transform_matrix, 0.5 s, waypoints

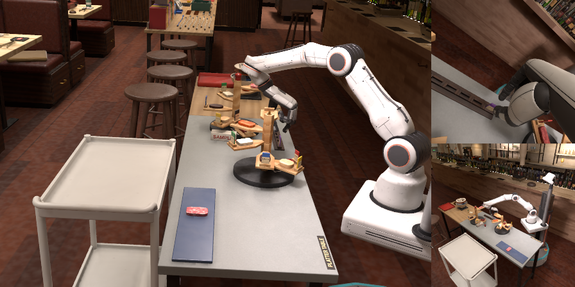R 589 -257 92, -1 1 -100, -89 -47 1, 4, tips 21 48 176, 22 85 178, 9 62 105, -14 57 94, -30 55 85. Base. Camera -89 1497 789, 45 -80 -39, -86 -51 5
matrix: 0.465 -0.885 -0.012 0.589 -0.885 -0.465 0.012 -0.257 -0.016 0.005 -1.000 0.092; gripper: 0.004; thumb: 0.021 0.048 0.176; index: 0.022 0.085 0.178; middle: 0.009 0.062 0.105; ring: -0.014 0.057 0.094; little: -0.030 0.055 0.085
base: 0.000 0.000 0.000

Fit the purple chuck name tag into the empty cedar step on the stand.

matrix: 0.469 -0.883 0.008 0.591 -0.883 -0.469 0.002 -0.259 0.002 -0.008 -1.000 0.062; gripper: 0.005; thumb: 0.021 0.047 0.177
